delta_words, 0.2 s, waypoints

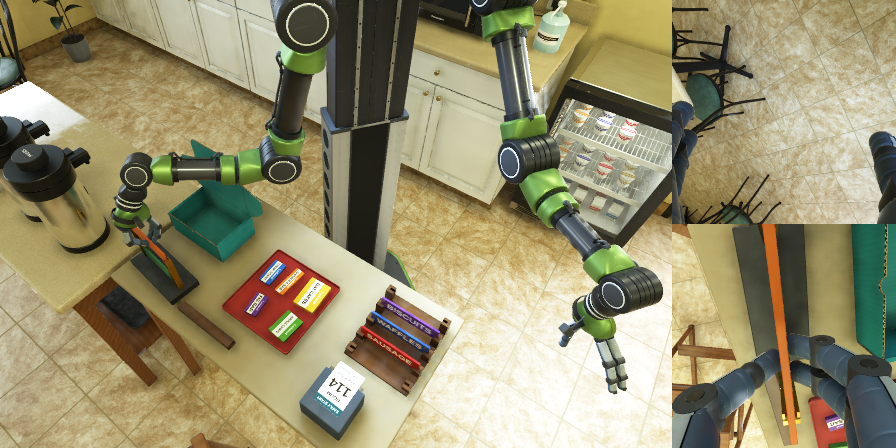R -518 968 730, 3 100 6, 68 -6 73, 0, tips 0 -9 144, 12 8 146, -12 9 146. L 551 920 367, 14 88 -46, -26 48 84, 126, tips 0 75 145, 12 -74 147, -12 -74 147. Base. Camera 1977, 0 77 63, 100 0 0

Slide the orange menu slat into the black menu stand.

R down 22t500519491i500481490m500482491 L right 0 tipaway 0 B500500500
